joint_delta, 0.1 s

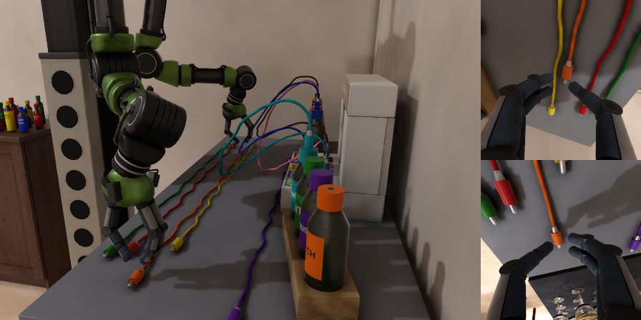R joints 55 -6 94 -28 -105 -48, 231 -520 56, 12 -14 -98, 98 -14 14, 23, tips 0 -20 145, 12 19 147, -12 19 147. L joints 17 -19 107 -14 -110 -20, 306 317 59, 24 9 -97, -97 6 -24, 23, tips 0 21 145, 12 -19 146, -12 -19 146. Torso joints 749. Base. Camera 483 -1061 396, -13 95 -29, 99 13 0

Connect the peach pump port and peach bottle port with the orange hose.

R506509484489508467501t500500500i500500500m500500500 L486498492498506498499t500500500i500500500m500500500 B500500500
